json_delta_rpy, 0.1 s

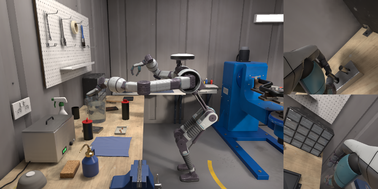R 642 -273 1172, 26 -6 -96, 95 -17 27, 26, tips 22 35 154, 30 81 155, 6 81 154. L 1032 281 945, 5 29 -96, -100 -3 -6, 2, tips 24 -41 132, 27 -71 135, 9 -55 79. Base. Camera 452 2060 1472, 5 -97 -23, -100 -4 -1

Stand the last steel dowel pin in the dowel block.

{"left": {"position": {"x": -0.1, "y": 0.2, "z": -0.8}, "rotation": {"roll": -0.9, "pitch": 0.3, "yaw": 0.0}, "grip": 0.00}}
